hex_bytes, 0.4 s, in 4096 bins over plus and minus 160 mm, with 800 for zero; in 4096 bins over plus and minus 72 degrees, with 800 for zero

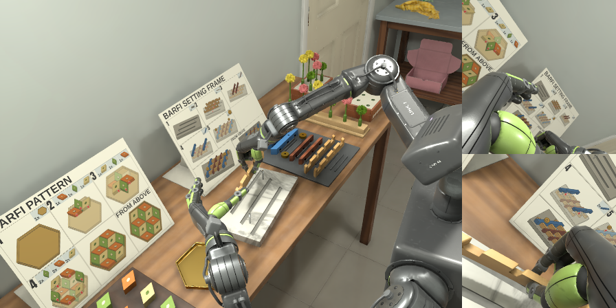R 4 823 1041, 1 100 0, -89 1 46, 0, tips 15 36 124, 17 56 125, 6 45 63, -10 43 56, -22 42 51. L -67 640 747, 41 -11 91, 90 -9 -41, 96, tips 15 12 123, 21 -106 124, 4 -106 125, -13 -107 122, -28 -104 102. Base. Camera 932, -4 59 81, 100 7 0

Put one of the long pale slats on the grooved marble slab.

8918729A08018017F8FFF80F800809800800800800800800800800800800800800801802804800800800000800800800800800800800800800800800800800800800800800800
